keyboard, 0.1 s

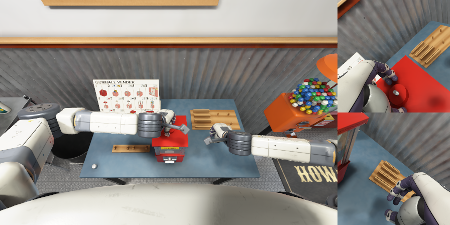R 229 642 279, 0 100 0, 0 0 100, 15, tips 15 32 124, 23 62 126, 6 62 126, -10 40 66, -21 39 60. L 5 548 288, 11 99 -3, -25 0 -97, 55, tips 15 -12 124, 24 -81 126, 6 -81 125, -10 -40 66, -21 -39 59. Base. Head 0 56. Camera 864, 0 83 56, 100 0 0

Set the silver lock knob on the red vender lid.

R> x1 L> a1 r10
